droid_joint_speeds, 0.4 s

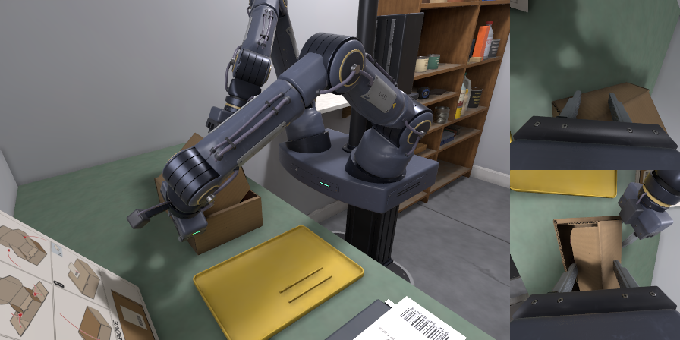R joints -46 39 -8 93 -38 46 -29, 503 47 923, 45 0 -89, 89 1 45, 68. L joints -6 60 -15 56 36 70 -16, 635 78 833, 0 -65 -76, 0 -76 65, 51. Torso joints 417. Base. Camera 768 624 1205, -47 -77 -43, -83 55 -6

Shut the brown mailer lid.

[0.12, 0.08, 0.10, 0.00, 0.14, 0.03, -0.09, 0.30, 0.00, 0.00, 0.00, 0.00, 0.00, 0.00, 0.00, 0.54, 0.000, 0.000, 0.000, 0.000]
